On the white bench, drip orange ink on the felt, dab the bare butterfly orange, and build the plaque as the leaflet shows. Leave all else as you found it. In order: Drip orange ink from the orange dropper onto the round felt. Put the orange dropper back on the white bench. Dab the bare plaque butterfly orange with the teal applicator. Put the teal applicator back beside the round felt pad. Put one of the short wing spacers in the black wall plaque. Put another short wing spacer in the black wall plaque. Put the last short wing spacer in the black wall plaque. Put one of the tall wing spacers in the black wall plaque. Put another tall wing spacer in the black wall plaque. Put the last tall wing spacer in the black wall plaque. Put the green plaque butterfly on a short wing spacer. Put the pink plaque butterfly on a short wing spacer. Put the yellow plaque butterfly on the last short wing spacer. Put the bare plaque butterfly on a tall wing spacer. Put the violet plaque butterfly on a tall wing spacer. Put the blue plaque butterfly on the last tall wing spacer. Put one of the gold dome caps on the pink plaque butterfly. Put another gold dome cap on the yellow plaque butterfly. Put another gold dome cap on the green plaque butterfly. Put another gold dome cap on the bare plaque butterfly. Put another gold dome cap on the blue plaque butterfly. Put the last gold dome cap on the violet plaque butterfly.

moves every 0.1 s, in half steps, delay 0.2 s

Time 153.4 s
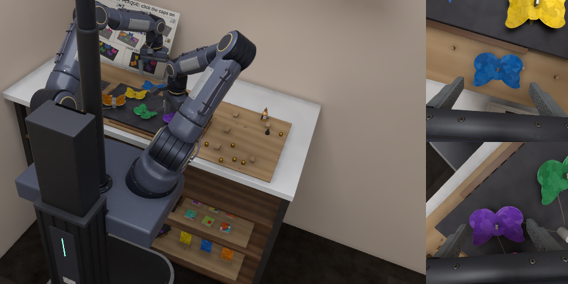C540 R495751566500600500445500584093e535645518 L469750637505600495402505518104e417664584

hold
R508484499 L499514496501500502500
R523468500500500500497 L499530496500500504500
R554464501 L500544494500500504500
R582470502 L500546496501500504500
R604478503 L500540496
R608484503500500500479e532504460 L499524498500500500484
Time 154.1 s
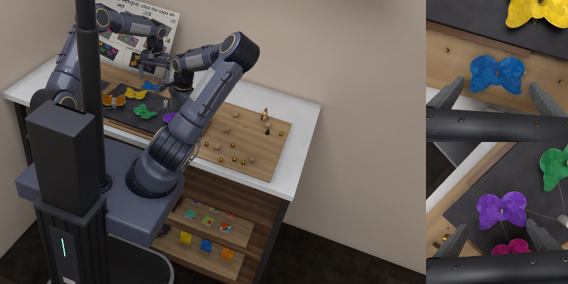C540 R502745566499600500445500583093e537643512 L469757636502600495402503518104e419667585

R611488504e532508466 L497512499500500500500
R608490503501500497485e527510475
R608492503
R608494503499500498491
R611498504500500500500
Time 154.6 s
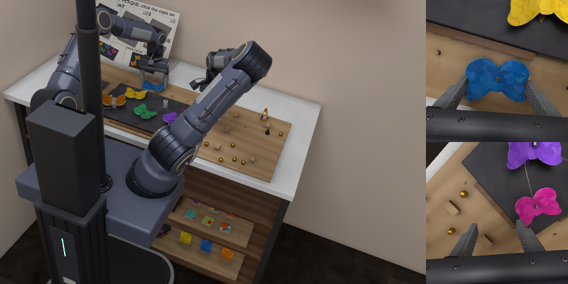C540 R531742568499600500445500583061e544643502 L469762636501600495402502518092e420669586

R611500504500500500490
R609500505
R609502505501500497490
R611504504e536536505
R608506503500500500496e538542509
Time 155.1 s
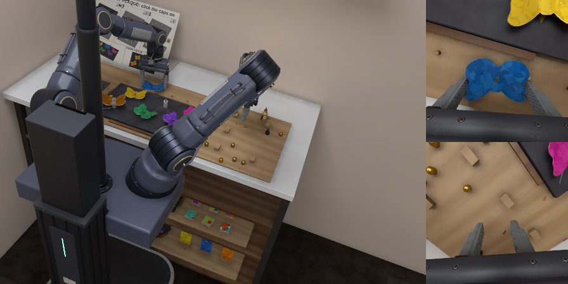C540 R560742570499600500445500583035e551648499 L469762636501600495402502518092e420669586

R607508504500500500500e536546514
R607512504
R605518504
R598522503
R576528503
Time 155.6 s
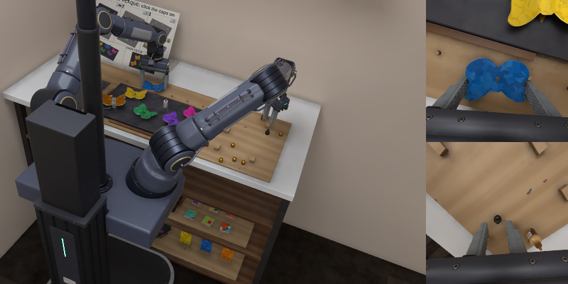C540 R589744571499600500445500583028e560659502 L470762636501600495402502518092e420669586

R546528502
R517516500
R504504499
hold
hold
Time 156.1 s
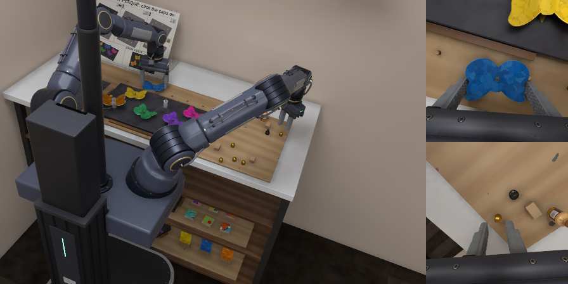C540 R603751572499600500445500583028e565669507 L470762636501600495402502518092e420669586

hold
hold
R494496500
hold
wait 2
L500476494
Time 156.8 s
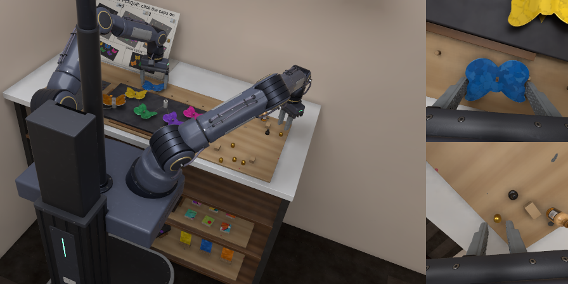C540 R603750572500600500445500583028e565669507 L470762636501600495402502518092e420669586

L503454486
R497496499 L516442457503500501500
L526446428504500505500
L533456408505502507500
L536468400503502507500
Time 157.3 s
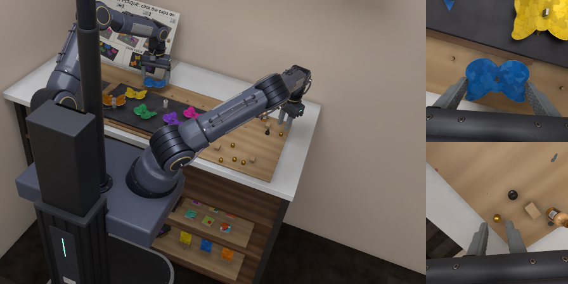C540 R603750572500600500445500583028e565669507 L472753630501600496402501518092e420663583

L539478397503500507500
L538482399505500507500
L531484413504500505500
L521486438501500504500
L510498466
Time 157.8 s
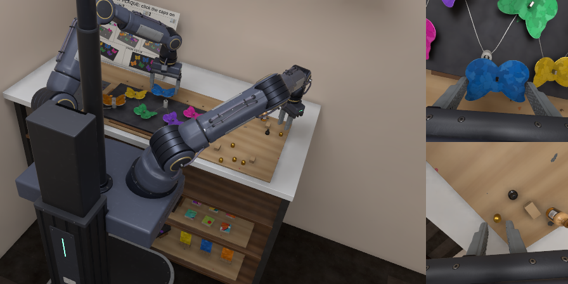C540 R603750572499600500445500583028e565669507 L482746605494600501402494519092e426650571

L503510486
L499512496
hold
L497498499
hold
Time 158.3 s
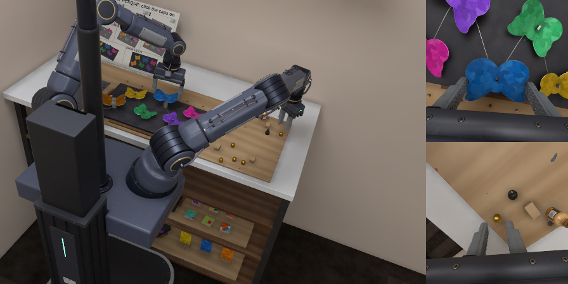C540 R603750572500600500445500583028e565669507 L485747598492600501402492519092e428649567

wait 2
L498500501
L498506501
L498508501501502497500
L498508501
L497506499
L497506499
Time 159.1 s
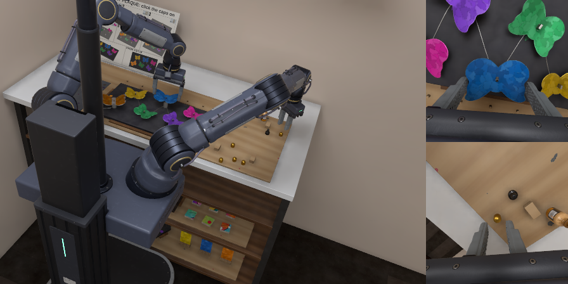C540 R603750572500600500445500583028e565669507 L485748599493600501402493519092e429649568

L497504499
L497504499
L497506499e497508510
L497506499
L497506499500500500513
